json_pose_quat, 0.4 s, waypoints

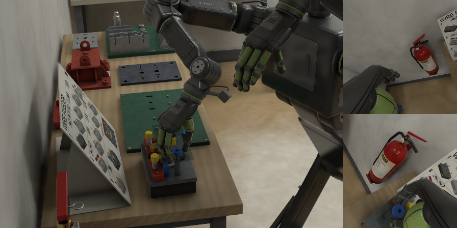R 472 -25 996, 0 -2 -100, 100 5 0, 30, tips 15 24 124, 24 69 125, 6 70 125, -10 40 66, -21 39 60. L 403 211 1278, 0 0 -100, -100 0 0, 96, tips 15 12 123, 21 -106 124, 4 -106 125, -13 -107 122, -28 -104 102. Base. Camera 1109 1028 1766, -45 -76 -47, -85 53 -4
{"right": {"position": [0.472, -0.025, 0.996], "rotation": [0.006, 0.688, 0.726, -0.007], "gripper": 0.030, "thumb": [0.015, 0.024, 0.124], "index": [0.024, 0.069, 0.125], "middle": [0.006, 0.070, 0.125], "ring": [-0.010, 0.040, 0.066], "little": [-0.021, 0.039, 0.060]}, "left": {"position": [0.403, 0.211, 1.278], "rotation": [0.002, 0.708, -0.707, 0.000], "gripper": 0.096, "thumb": [0.015, 0.012, 0.123], "index": [0.021, -0.106, 0.124], "middle": [0.004, -0.106, 0.125], "ring": [-0.013, -0.107, 0.122], "little": [-0.028, -0.104, 0.102]}, "base": [0.000, 0.000, 0.000]}

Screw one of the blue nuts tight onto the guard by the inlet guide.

{"right": {"position": [0.472, -0.025, 0.995], "rotation": [0.009, 0.419, 0.908, -0.004], "thumb": [0.014, 0.024, 0.124], "ring": [-0.010, 0.040, 0.065]}, "left": {"position": [0.403, 0.212, 1.278], "rotation": [0.001, 0.708, -0.706, 0.000]}}
